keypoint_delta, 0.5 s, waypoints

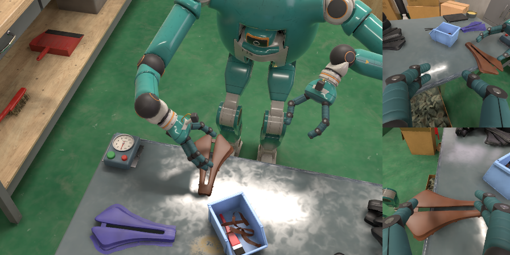R 36 1018 806, 75 64 -16, -17 -5 -98, 110, tips 0 -65 145, 12 62 147, -12 63 147. L 300 941 823, -52 58 -63, -77 0 64, 60, tips 0 39 146, 12 -38 147, -12 -38 147. Camera 1089, -1 75 66, 100 2 0

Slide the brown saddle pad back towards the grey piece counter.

R499508501494501504509499511t500500500i500500500m500500500 L500500500496501502503501497t500500500i500500500m500500500
